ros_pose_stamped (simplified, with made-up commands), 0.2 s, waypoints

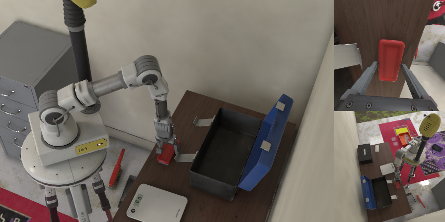R 21 446 40, -17 17 -97, -71 -71 0, 70. Camera 1187 -39 1693, -62 25 -74, 37 93 1
pose: {position: {x: 0.0209, y: 0.4458, z: 0.0398}, orientation: {x: -0.917, y: 0.380, z: 0.112, w: 0.049}}
gripper: {position: 0.0703}

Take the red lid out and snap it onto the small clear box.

pose: {position: {x: 0.0208, y: 0.4457, z: 0.0887}, orientation: {x: -0.919, y: 0.375, z: 0.110, w: 0.050}}
gripper: {position: 0.0701}
